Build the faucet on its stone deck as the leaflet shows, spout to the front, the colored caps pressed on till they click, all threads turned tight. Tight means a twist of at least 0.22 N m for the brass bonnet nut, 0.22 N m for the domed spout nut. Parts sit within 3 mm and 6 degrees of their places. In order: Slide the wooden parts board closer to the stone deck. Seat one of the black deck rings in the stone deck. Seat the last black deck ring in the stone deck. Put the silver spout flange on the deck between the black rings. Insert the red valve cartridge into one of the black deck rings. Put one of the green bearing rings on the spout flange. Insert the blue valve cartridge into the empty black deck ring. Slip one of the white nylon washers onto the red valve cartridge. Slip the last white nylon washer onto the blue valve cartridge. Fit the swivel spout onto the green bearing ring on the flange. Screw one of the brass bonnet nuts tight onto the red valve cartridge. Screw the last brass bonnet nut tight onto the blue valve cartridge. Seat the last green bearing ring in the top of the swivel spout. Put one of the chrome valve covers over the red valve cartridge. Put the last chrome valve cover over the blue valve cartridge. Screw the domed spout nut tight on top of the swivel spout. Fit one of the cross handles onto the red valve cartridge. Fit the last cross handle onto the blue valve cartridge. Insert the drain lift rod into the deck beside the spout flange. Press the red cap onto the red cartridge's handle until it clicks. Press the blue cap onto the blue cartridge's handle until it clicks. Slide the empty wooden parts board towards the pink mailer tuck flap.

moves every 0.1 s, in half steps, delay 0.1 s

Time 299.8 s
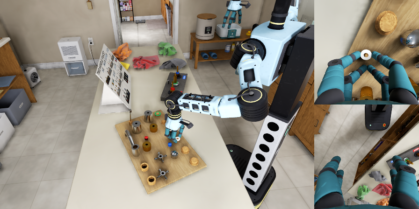C537 R608599584500600500430500429112t519434631i519566631m481566631r481434631e684551589 L510684427500600500444500417020t519517631i519480631m481494632r481508632e573608390

L501468502
L501450507
L503438519e502496499
L502436553500498500500e481498503
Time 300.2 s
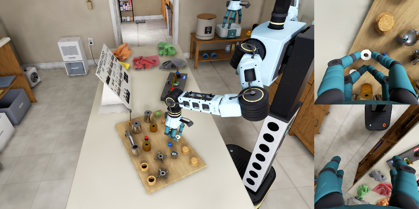C537 R608599584500600500430500429112t519434631i519566631m481566631r481434631e684551589 L509680427500600500444500417019t519516631i519481631m481496631r481508631e574607390

L502442587e454498510
L501450619e426498518
L499458636500498500500e405494527
L502462645500498500500e392490539
